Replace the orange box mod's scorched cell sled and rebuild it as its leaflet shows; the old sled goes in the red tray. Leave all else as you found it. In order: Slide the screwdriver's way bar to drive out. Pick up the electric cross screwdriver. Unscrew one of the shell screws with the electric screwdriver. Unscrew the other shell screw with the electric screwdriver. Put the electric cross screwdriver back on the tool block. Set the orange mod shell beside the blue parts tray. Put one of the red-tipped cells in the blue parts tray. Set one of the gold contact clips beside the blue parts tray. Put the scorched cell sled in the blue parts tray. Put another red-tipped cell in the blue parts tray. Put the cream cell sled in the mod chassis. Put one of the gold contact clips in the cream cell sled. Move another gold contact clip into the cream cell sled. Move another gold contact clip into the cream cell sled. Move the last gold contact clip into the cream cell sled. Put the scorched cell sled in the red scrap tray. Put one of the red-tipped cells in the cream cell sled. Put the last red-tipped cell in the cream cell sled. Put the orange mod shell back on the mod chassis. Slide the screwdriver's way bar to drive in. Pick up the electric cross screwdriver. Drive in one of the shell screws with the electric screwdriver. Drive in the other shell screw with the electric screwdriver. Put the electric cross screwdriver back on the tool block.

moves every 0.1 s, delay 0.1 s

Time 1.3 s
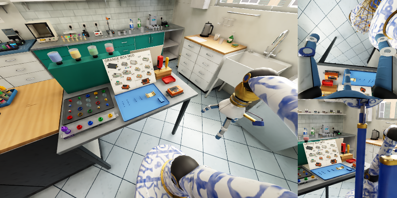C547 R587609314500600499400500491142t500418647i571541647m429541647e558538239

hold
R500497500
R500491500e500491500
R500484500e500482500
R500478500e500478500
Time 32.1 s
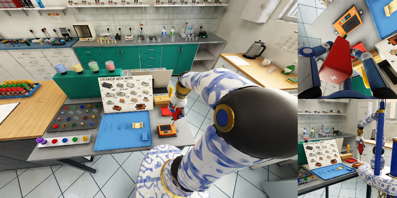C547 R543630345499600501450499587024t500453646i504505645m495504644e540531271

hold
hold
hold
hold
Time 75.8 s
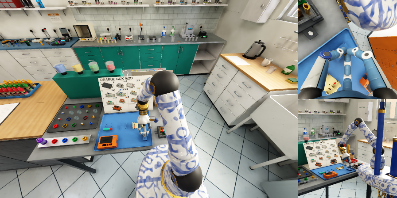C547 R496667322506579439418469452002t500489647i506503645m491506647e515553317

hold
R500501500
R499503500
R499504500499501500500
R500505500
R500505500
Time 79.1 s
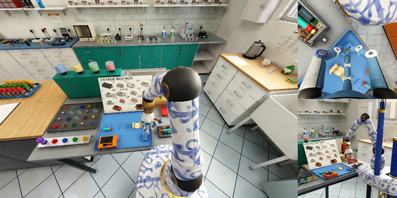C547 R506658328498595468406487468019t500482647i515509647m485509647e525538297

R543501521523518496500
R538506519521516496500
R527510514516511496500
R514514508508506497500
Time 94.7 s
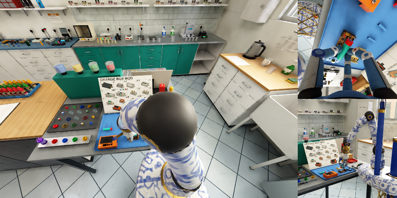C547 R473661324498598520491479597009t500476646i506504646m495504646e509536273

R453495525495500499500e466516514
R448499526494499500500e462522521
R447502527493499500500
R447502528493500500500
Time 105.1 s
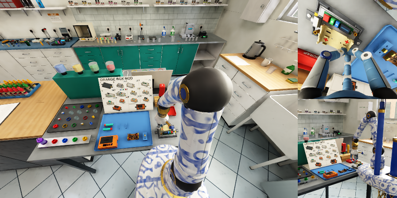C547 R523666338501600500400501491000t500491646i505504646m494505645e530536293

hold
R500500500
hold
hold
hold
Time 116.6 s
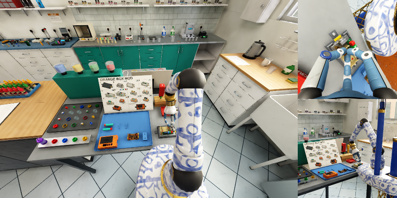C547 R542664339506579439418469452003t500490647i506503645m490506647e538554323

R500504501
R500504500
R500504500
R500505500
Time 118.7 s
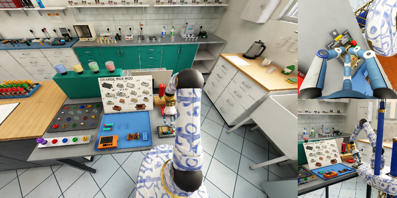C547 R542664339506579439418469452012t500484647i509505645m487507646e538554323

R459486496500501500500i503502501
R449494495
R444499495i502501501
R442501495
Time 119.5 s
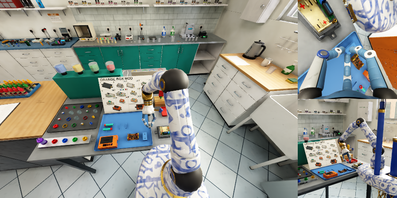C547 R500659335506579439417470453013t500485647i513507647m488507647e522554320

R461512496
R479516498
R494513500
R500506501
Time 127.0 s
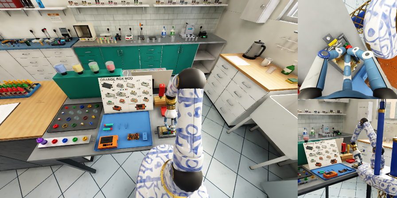C547 R542667333505579438416470454007t500487646i507504645m488507646e538553322

Rt500499500i504502501m499500500
R500495500i504503501
R500485500i503502501
R491480499
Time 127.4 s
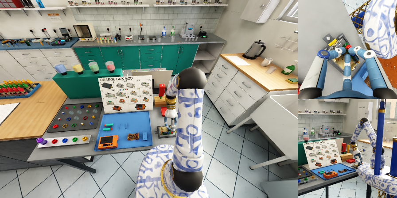C547 R542664333505579439416470454011t500486646i511507646m488507646e538552320

R474481498i501501501
R459486497500499501500
R449494496t500499500
R443500495e476502500
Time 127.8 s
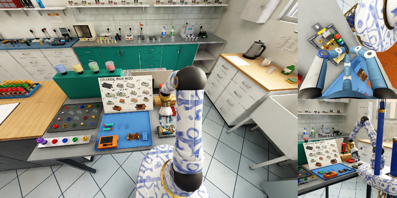C547 R529658332505579439417470453012t500486646i512507647m488507646e534549316

R441501496
R442501495500499501500
R442502495
R444504495
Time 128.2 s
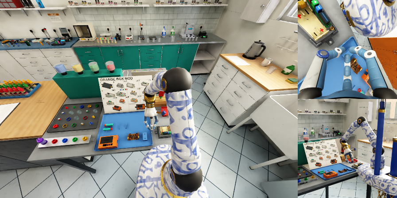C547 R504658330506579439418470452013t500485646i512507647m488507646e524550316

R448507496500500501500
R461511498
R479516499500500501500
R493514500
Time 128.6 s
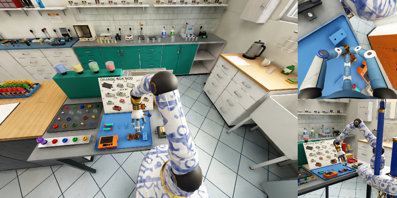C547 R484663329507579439418469451013t500485646i512507647m488507646e514556320

hold
hold
hold
hold
hold
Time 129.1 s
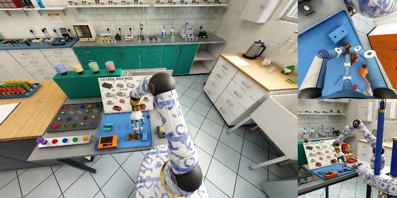C547 R484665329506579439418469452013t500485646i512507647m488507646e514557321

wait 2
R501503495t500498500i502501500m498502500
R501506489
R501508485i502501500
R501508484500501499500
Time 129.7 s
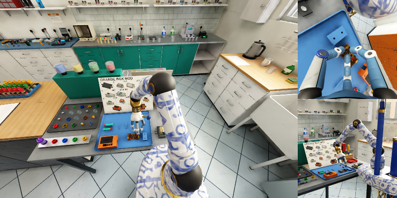C547 R484666327506579439418469452016t500484646i513508647m486508646e514557321

R501509488m499500500
R500508493
R500507497
R500506499
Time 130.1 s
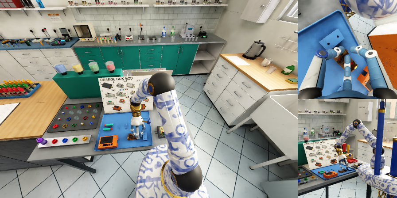C547 R484670321506579439417470452018t500483646i514509647m485509646e513557321

hold
hold
hold
Rt500504500i496497500m504498500
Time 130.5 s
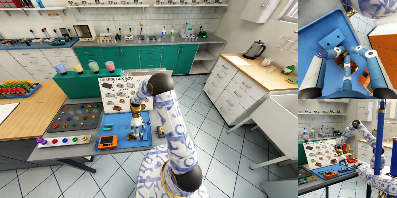C547 R484672321506579439417470452018t500483646i514509647m485509646e512558321

hold
Rt500504500i496497500m504498500
Rt500504500i496498500m504497500
Rt500501500i497499499m502498499
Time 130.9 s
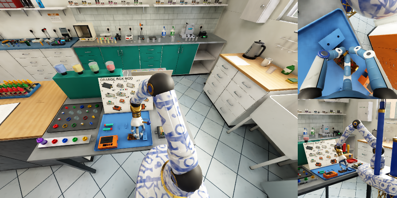C547 R484672321506579439417470452010t500487646i511506647m488507647e512558321

Rt500504498i494497497m506497497
Rm505497497
Rt500504498
Rm504496498
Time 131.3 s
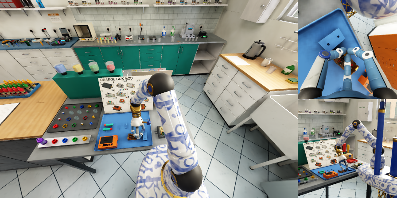C547 R484672321506579439417470452004t500489646i507504645m491506646e512558321

hold
hold
R500499500500500496500
R499497500501500491500
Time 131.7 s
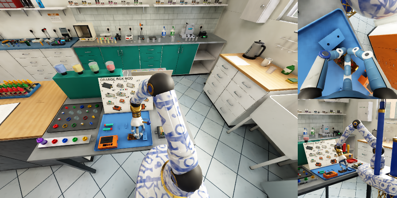C547 R484672321507579439417470452004t500489646i507504645m491506646e512558321

R498494500501500489500
R498491499501500489500e484499491
R499485499
R503479500t500504499i499499500m503495498
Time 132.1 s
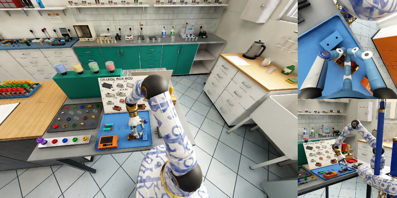C547 R484668321519578440414484452003t500489646i506503645m491506646e507558319

R516478504500500504500
R530481508499500507500
R543488512499500506500
R551494514499500505500
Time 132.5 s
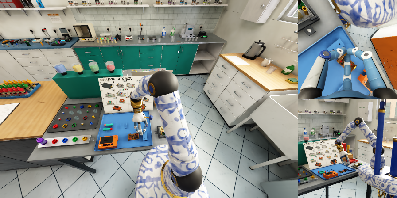C547 R495660324512579440415477453003t500489646i506503645m491506646e516550315

R555496515499501504500
R554498515500501504500t500504498m504494497
R548503513500500504500
R539508511500500503500
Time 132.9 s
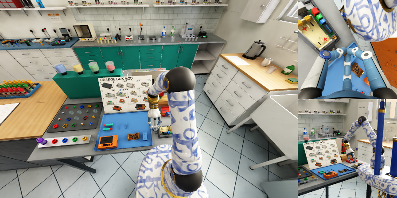C547 R518659330505579439416470454003t500489646i506503645m491505646e528549316

R523513507i501500500
R508514502
R501509500
R500503500500500500500i497499498m504495497
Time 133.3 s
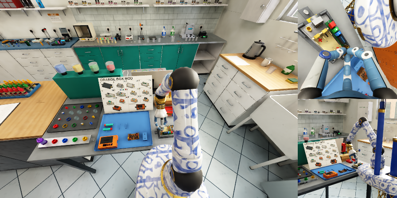C547 R524664332505579439417470454003t500489646i506503645m491505646e531552319

hold
hold
Ri499500500
hold
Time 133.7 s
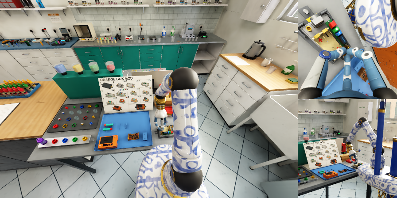C547 R524664332504579439417469454002t500489646i505503644m491505646e531552320

hold
R500501500500499500500
R499503499500498499500
R499505499
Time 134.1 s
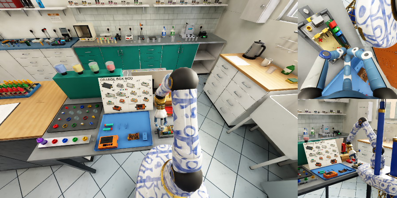C547 R524665332505579439417469453003t500489646i505503645m491505646e531552320

R499506499
R500506500
R500505500i500499500e496503502
R500505500
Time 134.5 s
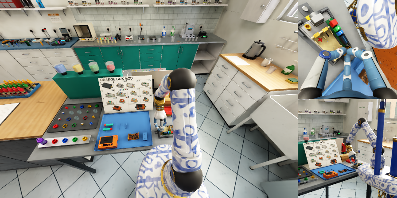C547 R524667332506579439417470453003t500489646i505503645m491505646e529553321

R500505500
R500504500
hold
hold
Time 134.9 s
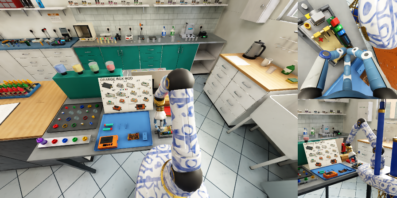C547 R524669332506579439417470453003t500489646i506503645m491505646e529554322

hold
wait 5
Rt500503499m502497499
Rt500501500m501499500
Rt500499500i501500500m499500500
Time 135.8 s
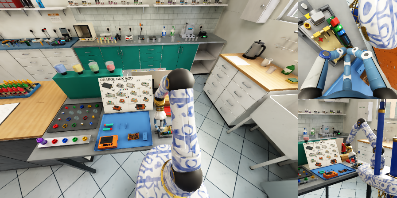C547 R524669332506579439417470453003t500489646i506503645m491505646e529554322

Rt500498500i502501500m499501500
Rt500498499m498501499
Rt500498499i503502500
Rt500499500
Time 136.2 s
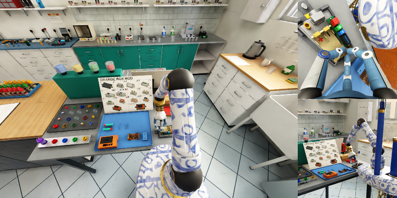C547 R524669332506579439417470453007t500487646i507504645m489506646e529554322

Ri503502500
R500497500i503502501
R500488500i503502501
R496481499i502502501
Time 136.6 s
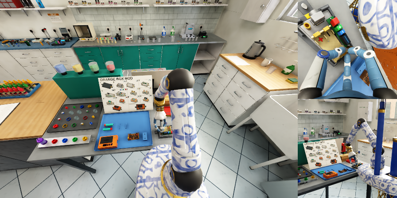C547 R524668332506579439417470453011t500486646i511506645m488507646e529553321

R481479498m499501501
R464483497i501501501
R451490496
R445497495
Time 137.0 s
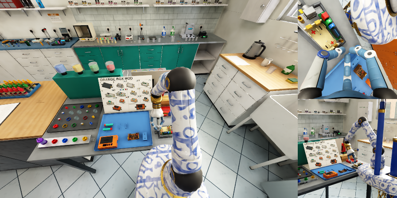C547 R516660331506579439417470453012t500486647i512507646m488507647e526550317

R443499495500500501500
R443500494
R443500494499500501500
R443501494e473513503
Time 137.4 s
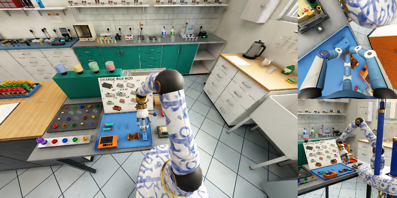C547 R491660329507579439417470452013t500486647i513507647m487508647e517553318

R446504495
R455508496
R474513498
R491515500
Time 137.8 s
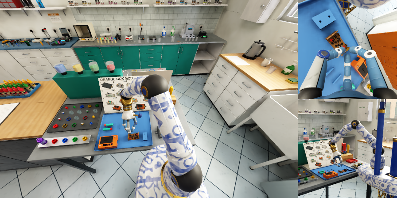C547 R469661327507579439418470452013t500486647i513507647m487508647e506559320

R499509500
R500503500
hold
hold
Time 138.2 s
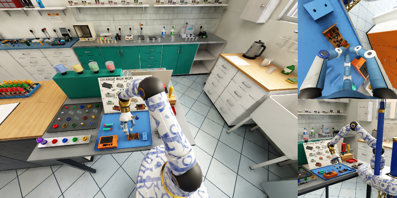C547 R466665326506579439418470452013t500486647i513507647m487508647e504562321

hold
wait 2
R501502495500499501500t500497500i502501500m498501500
R501505489
R501507486500498500500
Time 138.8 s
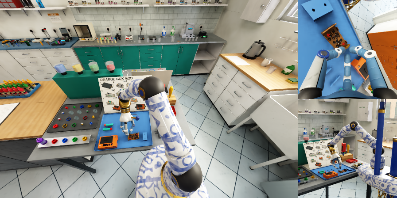C547 R466666325506579439418469452015t500484647i513508647m487508647e504562321

R500508486501498500500
R501508489
R501508494500499500500
R500507497
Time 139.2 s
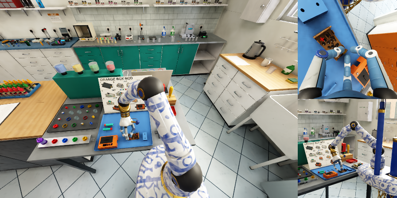C547 R467670320507579440419469450018t500483647i514508647m485509647e504561320

R500505499
hold
hold
R500500500
hold
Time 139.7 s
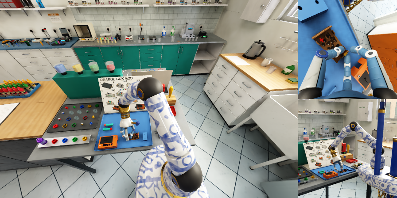C547 R467671319508579439420469449018t500483647i515508647m485509647e503562321

Rt500503500i498499500m503498500
Rt500505500i496498500m505497500
Rt500505500
Rt500505500i496497500m504497500
Rt500502499i497498499m503498498
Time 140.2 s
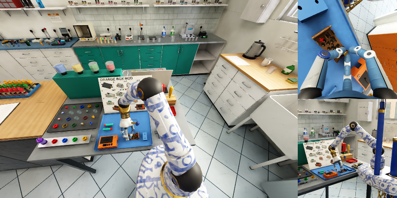C547 R467671319508579439420469449009t500488647i511506647m490506647e503562321

Rt500504498i495497497m506496496
hold
Rt500505498i496498498m505496497
hold
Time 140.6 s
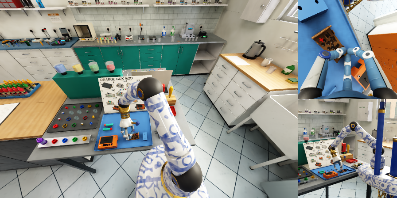C547 R467671319508579439420469449004t500489646i507504644m491506646e503562321

hold
R501498500499500505500
R501496500499500510500
R502494500499500512500
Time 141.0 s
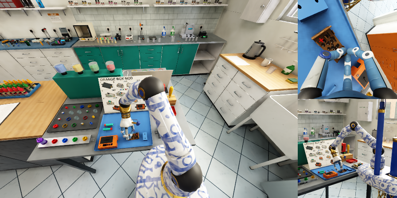C547 R467671319504579439421465449003t500489646i506504645m491506646e504562321

R502490501499500511500
R502482501m504495498
R505476501499500499500
R519479505500500495500
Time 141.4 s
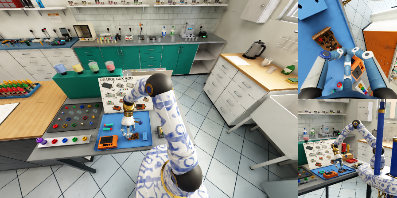C547 R468664320495578438425456450003t500489646i506504644m491506646e512556319

R536485512501501494500
R549491516500501495500e515490495
R555496517500501496500
R555498517500501496500i499500500m504494497
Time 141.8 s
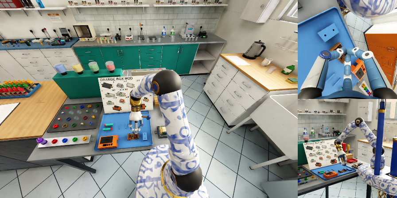C547 R484659325499579439422461451003t500489646i506504644m491506647e516552317

R557498518500500495500
R556497518500500495500
R555498518500500496500
R551503516501500496500
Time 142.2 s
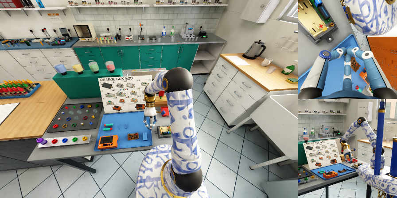C547 R512658333503579439419466452003t500489646i506504645m491506647e527550318

R543509514501500496500
R526514508
R510515503
R501510501
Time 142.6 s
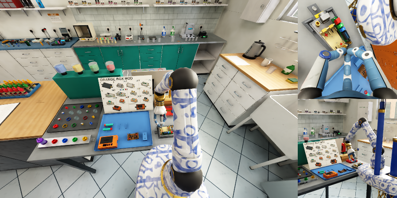C547 R524663337505579439418469452003t500489646i506504645m491506647e531553322

hold
hold
hold
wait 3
R500501500500501500500
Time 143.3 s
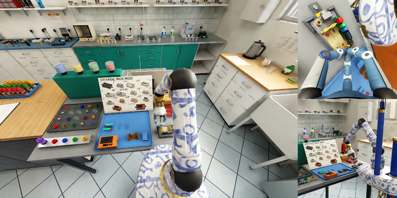C547 R524664337506579439418469452003t500489646i506504645m491506647e531554322

R500504500500502500500
R500505500
R500505500i500499500
R500505500
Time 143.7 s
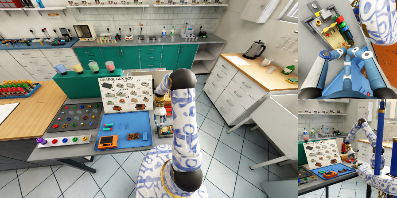C547 R524666337505579439417469453003t500489646i506504645m491506647e531555323

R500505500
R500505500
R500505500
R500504500
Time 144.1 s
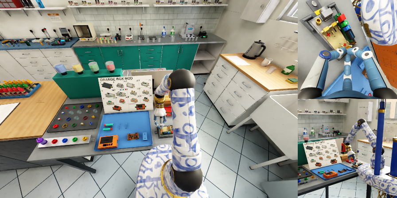C547 R524668337505579439417469453003t500489646i507503645m491506647e531556325

R500502500
R500500500
hold
hold
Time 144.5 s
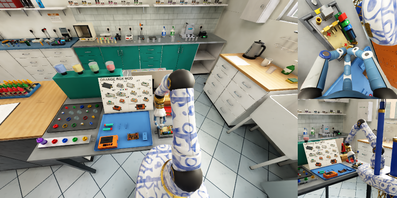C547 R524669337505579439417469453003t500489646i507503645m491506647e531556325

hold
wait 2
Rt500504498
Rt500502499m502498499
Rt500499500i501500500m499500500
